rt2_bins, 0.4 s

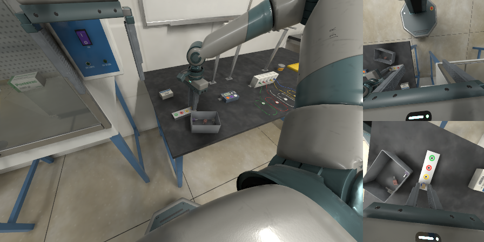R 545 -297 44, 0 0 -100, 99 16 0, 26. L 442 3 322, 0 0 -100, 0 100 0, 128. Camera 126 -35 480, 60 -28 -75, -43 -90 0

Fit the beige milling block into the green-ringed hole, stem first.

0 128 128 126 128 128 128 203 128 128 128 128 128 128 0
